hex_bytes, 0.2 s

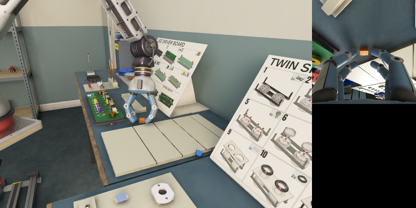R -53 317 660, -4 94 -34, 99 -1 -15, 32, tips 18 -24 146, 18 24 147, -18 24 146, -18 -24 147. Base. Camera 339, 0 37 93, 100 0 0

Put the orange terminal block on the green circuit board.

800800800800800800C6C8008288008007D77FF8007D3801800828801800800800
